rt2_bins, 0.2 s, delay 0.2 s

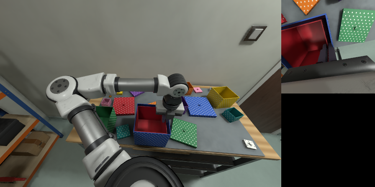R 532 -94 144, 1 1 -100, 0 -100 -1, 5. Base. Camera 252 6 587, 72 6 -69, 8 -100 0

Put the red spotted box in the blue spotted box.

0 128 135 136 128 128 128 237 128 128 128
